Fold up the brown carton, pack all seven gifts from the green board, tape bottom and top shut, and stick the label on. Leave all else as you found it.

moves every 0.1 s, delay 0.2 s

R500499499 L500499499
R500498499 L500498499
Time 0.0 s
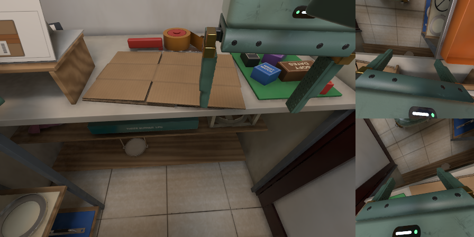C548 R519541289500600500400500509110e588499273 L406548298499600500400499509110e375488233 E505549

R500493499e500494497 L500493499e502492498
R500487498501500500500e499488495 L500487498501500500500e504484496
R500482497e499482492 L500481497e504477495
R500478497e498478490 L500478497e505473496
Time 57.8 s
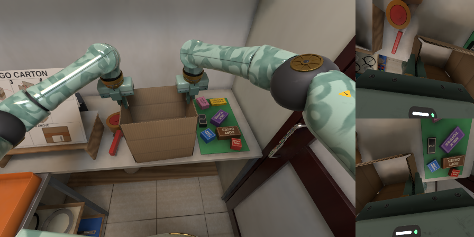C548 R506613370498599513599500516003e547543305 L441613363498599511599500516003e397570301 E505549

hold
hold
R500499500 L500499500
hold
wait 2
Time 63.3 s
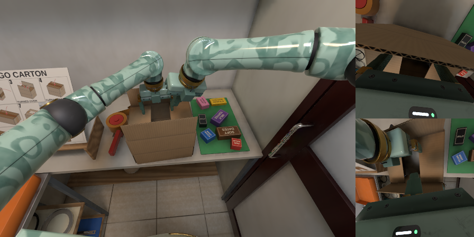C548 R490594347469589533594523525000e570525301 L473624368499600501599501516110e428571310 E505549

R477510473524502492500
R482511483517502495500
R492505493
hold
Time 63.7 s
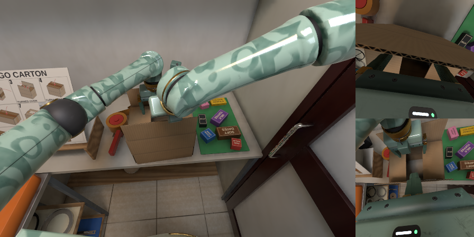C548 R482595335481576562596501528000e554517301 L473624367499600501599501516110e429571310 E505549

R501500500
hold
hold
hold
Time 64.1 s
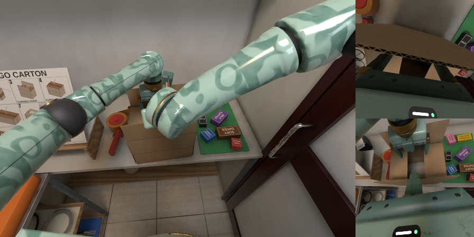C548 R481595334482574564596500527000e553517301 L473624367499600501599501516110e428571310 E505549

R500500501
hold
hold
hold
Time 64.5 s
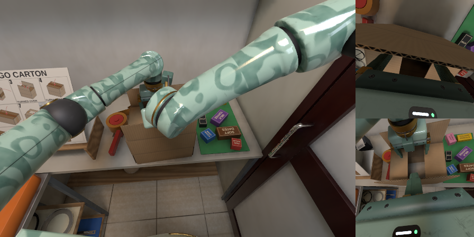C548 R481595334482575564596500527000e553518301 L473624367499600500599501516110e428571310 E505549

Re502506502
R499500500e511524507
Re517540510
R500501499e518546508 Le500503499
Re515548505
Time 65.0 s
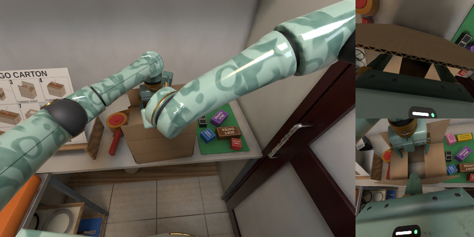C548 R481596334482575564596500527000e557527303 L473625368499600501599500516110e429571310 E505549

Re512549503
Re509550499
Re505552496
Re501550493
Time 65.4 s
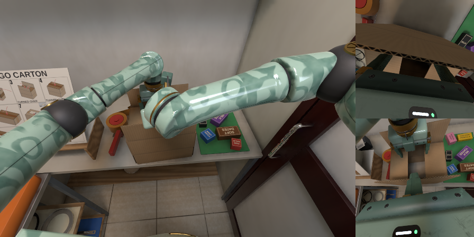C548 R481595334482575564596500527000e563546304 L473624367499600501599500517110e429572310 E505549

R499500499e498551490
Re494552486
Re493540487
R500501500
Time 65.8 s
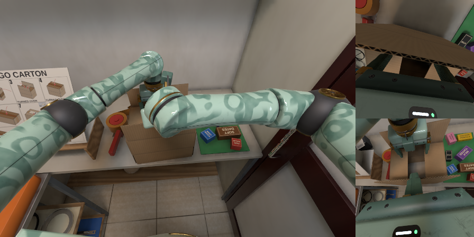C548 R481595334482575564596500527000e562567300 L473625367499600500599501517110e429572310 E505549

hold
hold
hold
R503507500 L502501499
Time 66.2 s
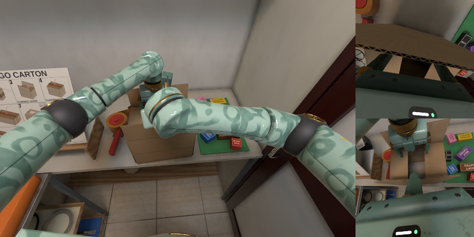C548 R481595335482575564596500526000e561572299 L473625367499600501599501517110e429572310 E505549

R506514501 L504500499500501500500
R506516504 L505499499
R504513508 L504499499
R502513513500501499500 L503499500
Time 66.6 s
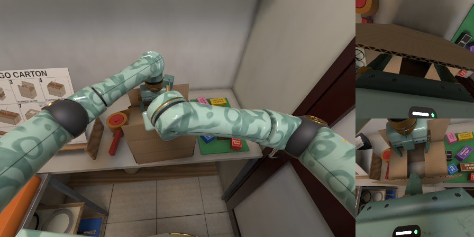C548 R483599335482574565596500526000e563574298 L474625367499600501599501516110e430572310 E505549

R500515518
R499517520
R499519519
R499520518
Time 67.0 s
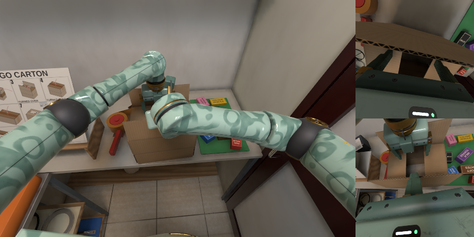C548 R483601341483573566597500526000e563574298 L475624367500600501599500516110e430572311 E505549

R499519516 L500498500499500500491
R498517514500500500500 L500487500
R498517513502500501500 L499474500500500500478
R498516510505500502500 L497461501
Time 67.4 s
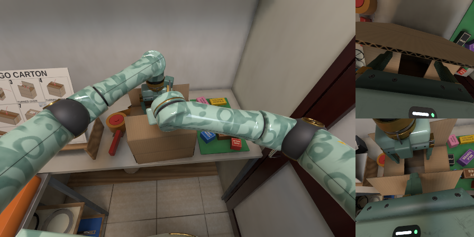C548 R482607348483573566597499526000e561575297 L475623367500600500599500515101e430571311 E505549

R498516508507500502500 L495452502500500501468
R499516507510500503500 L490450505
R499516505511500503500 L485455509500500500468
R499516502511500503500 L480468518
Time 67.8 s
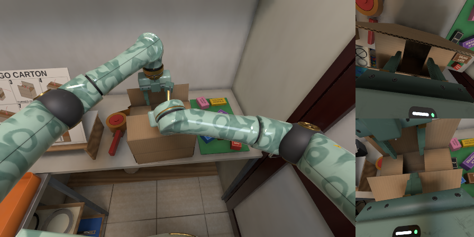C548 R481612352481566572597499526000e562579296 L473606368499600500599501516050e427561313 E505549

R500516500510499503500 L478482527500500500478
R500515496508499503500 L479498532
R501513492505500502500 L483511531
R502510489498500499500 L488522520
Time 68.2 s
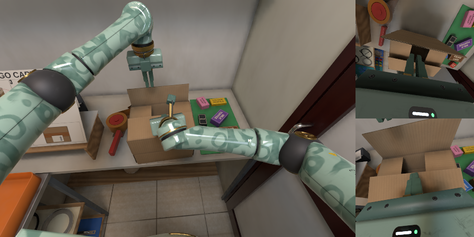C548 R481618353478553582596499526000e564584292 L465595376500600500599500516000e431553315 E505549

R502507489490500497500 L495526508
R501507494481501495500 L498525502
R500507498477501493500 L500518501
R500507499483500495500 L500510501
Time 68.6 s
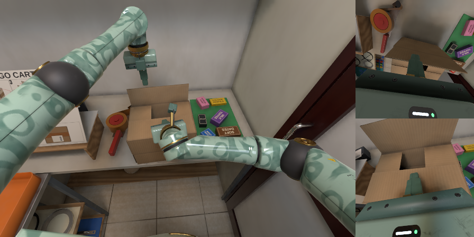C548 R481621349479558579597500526000e563584292 L461603383500600500599500516000e437554315 E505549

hold
hold
hold
hold
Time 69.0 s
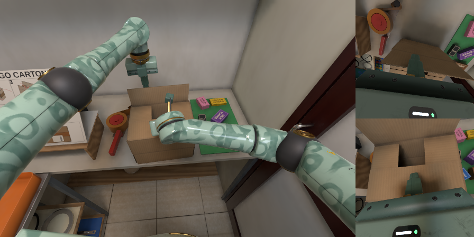C548 R481621349482572567597499526000e561581294 L461607383499600500599500516000e437555315 E505549

hold
L500500501
L501499502
L501499501
hold
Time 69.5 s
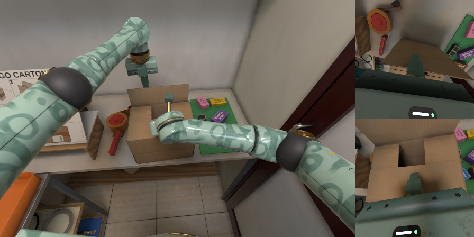C548 R481621349482572567597499526000e561581294 L461607384499600500599500516000e438554315 E505549

L499501500
hold
L502499495
L503498484499501499500
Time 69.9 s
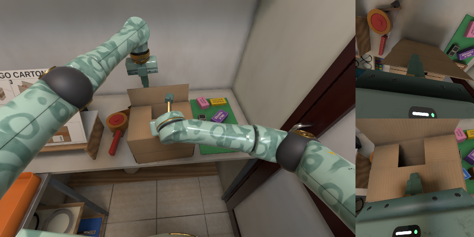C548 R481621349482572567597499526000e561581294 L461607384499600500599500516000e438554315 E505549

L503500476
L503504473
L504509473
L504514474
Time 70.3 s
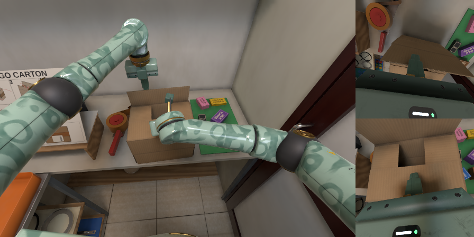C548 R481621349482572567597499526000e561581294 L462607376500600501599500515000e427562313 E505549

L504519477
L503523480
L502526484
L502529488
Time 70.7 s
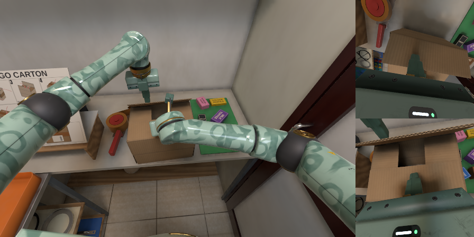C548 R481621349482572567596500526000e561581294 L464613366500600501599500515000e419569310 E505549

R501503502503500501500 L501526493
R502498504510500503500 L500520497
R500495510517500505500 L500512499
R493496517520500506500
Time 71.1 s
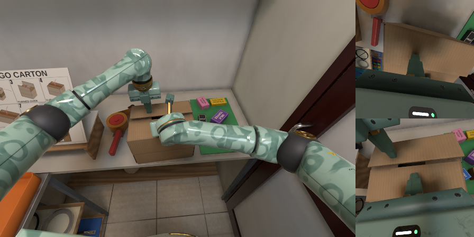C548 R482621350481567572597500526000e563582293 L464622363501600500599499515000e418575307 E505549

R488499520517500505500
R488501521509500502500
R492504516
R495507510
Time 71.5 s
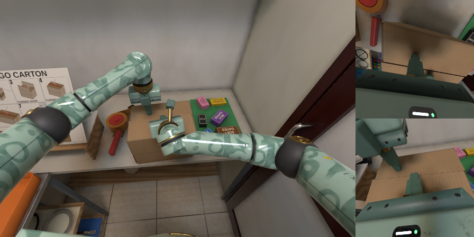C548 R478620357478549584597499526000e560584292 L464623362500600500599500515000e418575307 E505549

R498509504
R499507501 L500500500
hold
hold
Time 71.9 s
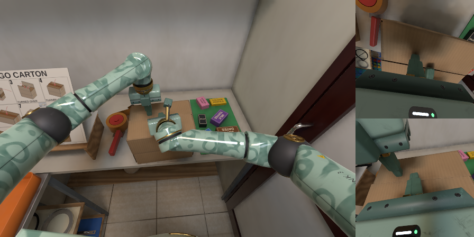C548 R477621360478547585597499526000e558584293 L464624363500600500599500515000e418575308 E505549

hold
hold
L491483500500499500500
R499507500 L482468499501497500510
L477469498502491499500
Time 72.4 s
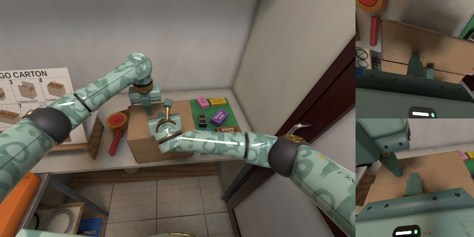C548 R477621360478547585597499526000e558584293 L463622362500600500599500515000e417574308 E505549

L477482497503483498515
L477494497504475496500
L476502496506469496515
L476506496507466496500
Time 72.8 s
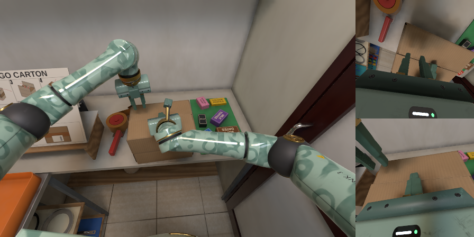C548 R477621360478547585597499526000e558584293 L454613361503600505593496537025e405571305 E505549

L476507496507466495515
L477509496506466494500
L478510497506466494505
L480512497506466493500
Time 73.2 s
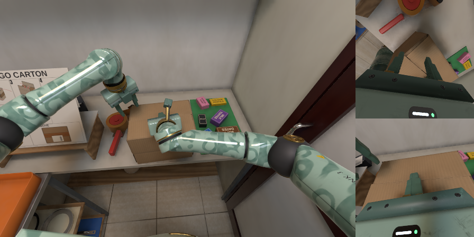C548 R477621360478547585597499526000e558584293 L444615359504598518563484576055e393573298 E505549

L482514498506466491500
L484517498506467490500
L486519499506467489500
L487521499506467488500
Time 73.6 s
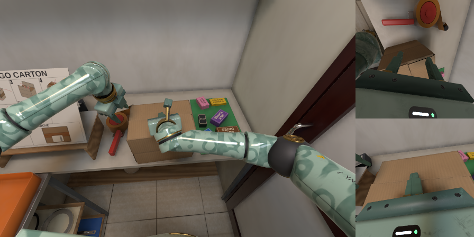C548 R477621360478547585597499526000e558584293 L436621358504596529518471594060e385576290 E505549

L487522499507468488500
L487522499507468487500
L487522499506468486500
L487521499506469484500
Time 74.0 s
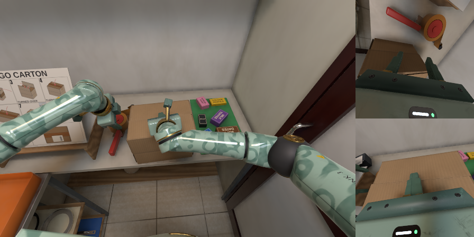C548 R477621360478547585597499526000e558584293 L431630357505591540468463587060e380580281 E505549

L487522499506470483500
L488521499506470483500
L488521499506470482500
L488521499506471481500
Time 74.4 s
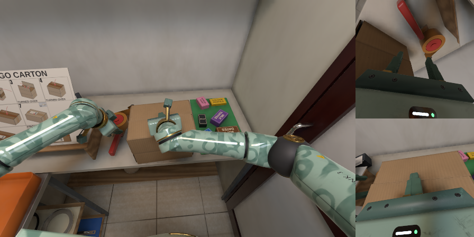C548 R477621360478547585597499526000e558584293 L426639357505586550426470560060e378585273 E505549

L488520499506473482500
L492513499504483488500
L497505500502494496500
hold
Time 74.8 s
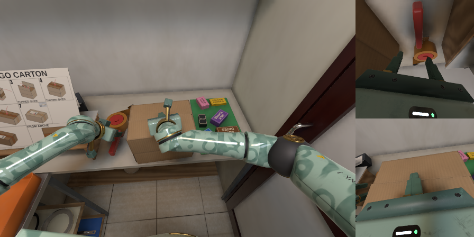C548 R477621360478547585597499526000e558584293 L422646356506581559405487528060e378590265 E505549

hold
L494509500502489492500
L490516499504479485500
L492514499504483488500
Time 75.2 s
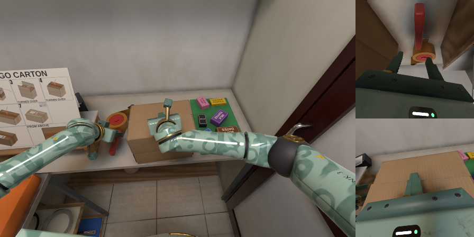C548 R477621360478547585597499526000e558584293 L421648356505579561403490521060e378591264 E505549

L497505500
L499501501500499500500
hold
hold
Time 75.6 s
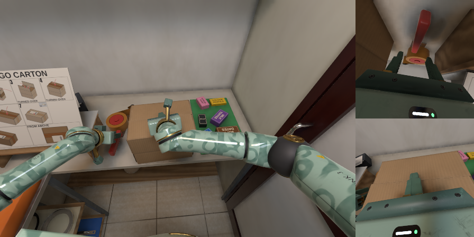C548 R477621360478547585597499526000e558584293 L419651356504577564400500506060e380595260 E505549

L500511505
L501522510
L501527512
L500526512
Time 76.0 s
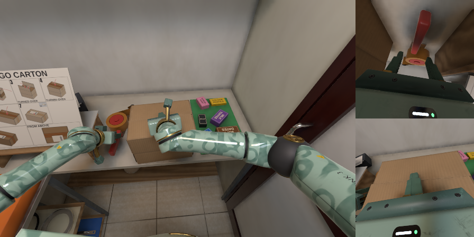C548 R477621360478547586597499526000e558584293 L419656358504577564400500506060e382597262 E505549

L500523512
L500521513
L500518514
L501515512
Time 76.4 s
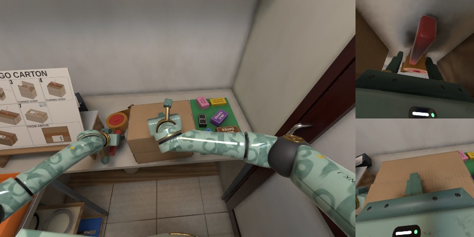C548 R477621360478547585597499526000e558584293 L419665363504577564400500506060e389600265 E505549

L501509508
hold
hold
L500500500500499500460
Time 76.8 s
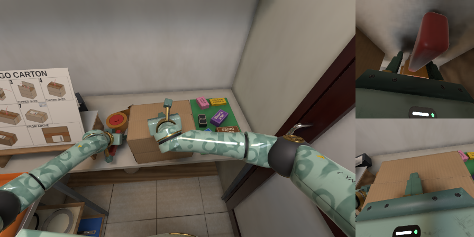C548 R477621360478547585597499526000e558584293 L419670366504577564400500506060e392601269 E505549

L499500500500499500460
L500500500500500500460
L499500501500500500478
L500500501
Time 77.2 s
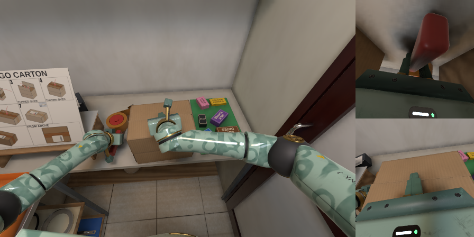C548 R477621360478547585597499526000e558584293 L419670366503577564400500506022e392602268 E505549

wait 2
L500485501
L500470500500501500500
L501456502502503502500
L504450500503506505500
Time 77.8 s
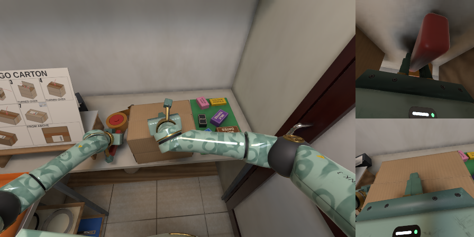C548 R477621360478547585597499526000e558584293 L419666366503577563400500505022e390600268 E505549

L508441500503510508500e479479503
L511437500504513510500e479476507
L512434500504515511500
L513434499504516512500
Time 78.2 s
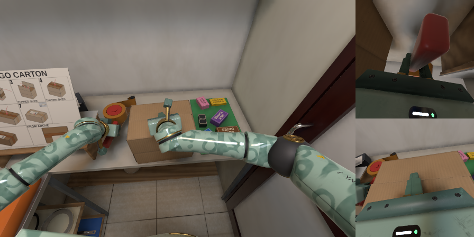C548 R477621360478547585597499526000e558584293 L421648365504577564401494513022e384595268 E505549

L512435500505517514500
L512438499505518515500
L511443499505519517500
L509450498506520518500
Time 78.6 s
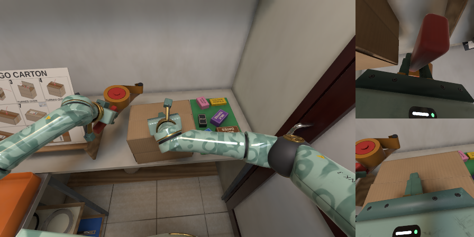C548 R477621360478547586597499526000e558584293 L427619364505575566411473537022e377582274 E505549

L508458498507523520500
L507462498507524522500
L507467497507525523500
L507469497508526523500
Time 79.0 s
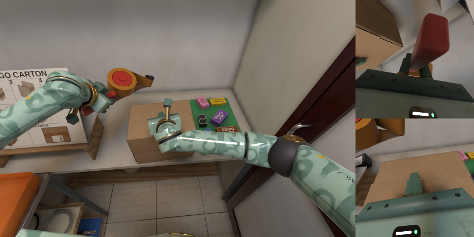C548 R477621360478547586597499526000e558584293 L430601363506572569433452557022e375576277 E505549

L506471497508526523500
L506471496508525524500
L506471496508525525500
L507471497509524525500
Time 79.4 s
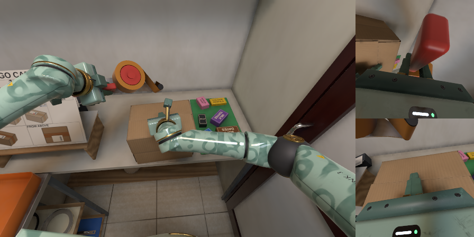C548 R477621360478547586597499526000e558584293 L433587361509568572485429569022e372567280 E505549

L506471497509524524500
L506471497509524524500
L506471496509524525500
L508472496509523525500
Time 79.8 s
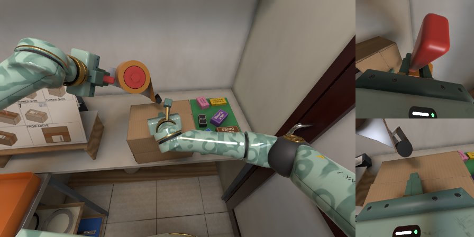C548 R477621360478547586597499526000e558584293 L436576359512564576537426557022e371562281 E505549

L511473497508521524500
L515476499507520522500
L524480501506516519500
L532485502505513515500
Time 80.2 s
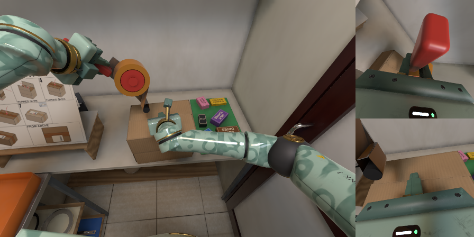C548 R477621360478547586597499525000e558584293 L440564358513561578577444531022e373557285 E505549

L543490505503509512500
L550495506501506509500
L557498507500502507500
L561500508499501505500
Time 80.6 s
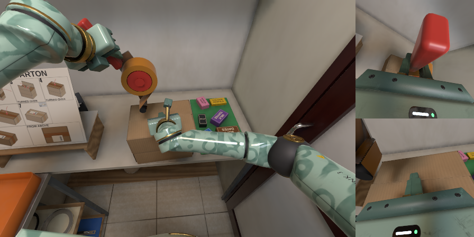C548 R477621360478547586597499525000e558584293 L455559359513560579592462514022e387556299 E505549

L563501509499501505500
L562501508499501504500e563494524
L562500508499500504500e564494518
L561501508499500504500
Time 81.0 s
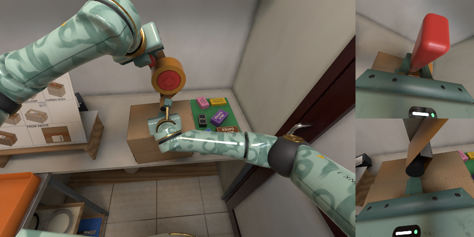C548 R477621360478547586597499525000e557584293 L480559362508562578595472513022e412552313 E505549

L556506507499500505500
L549510506500501504500
L539518505499501503500
L528525504499500502500
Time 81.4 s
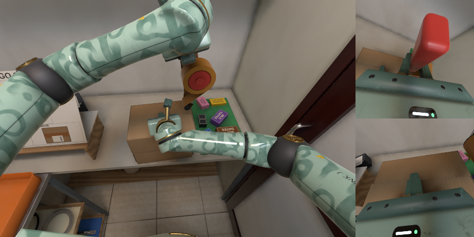C548 R477621360478547586597499525000e557584293 L505561365502563578597480513022e437550316 E505549

L517534503499500502500
L508537502
L502525501
L499511501
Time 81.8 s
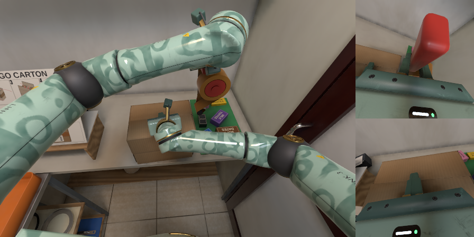C548 R477621360478547585597499526000e557584293 L516573367499563578598485513022e446554314 E505549

hold
L498500500500500500500
L499499500
hold
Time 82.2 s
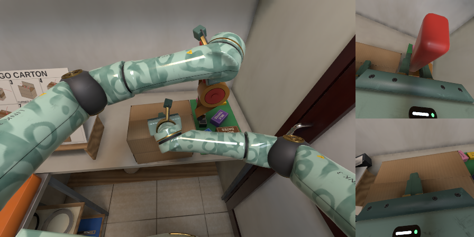C548 R477621360478547585597499526000e557584293 L516577367500563577598485513022e446556314 E505549

L500502501
L500518502
L501532502500499500500
L501526502
